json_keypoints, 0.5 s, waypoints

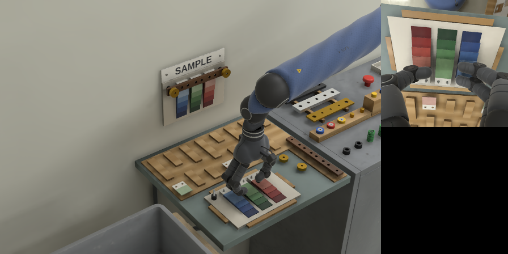R 604 -27 38, 0 0 -100, 9 100 0, 47, tips 0 -36 159, 15 34 160, -15 34 161. Base. Camera -318 1038 1225, 61 -55 -57, -67 -74 0
{"arm": {"points": [604.5, -27.6, 157.9, 601.2, -60.7, 37.8, 607.3, 6.1, 37.9], "thumb": [0.0, -35.6, 158.7], "index": [15.2, 34.0, 160.4], "middle": [-15.2, 33.9, 160.7]}, "base": [0.0, 0.0, 0.000]}

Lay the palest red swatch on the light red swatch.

{"arm": {"points": [643.5, -42.4, 179.1, 656.1, -74.2, 59.2, 630.1, -11.9, 59.0], "thumb": [0.0, -36.1, 158.7], "index": [15.2, 34.4, 160.3], "middle": [-15.2, 34.2, 160.6]}, "base": [-0.4, 0.0, 0.000]}
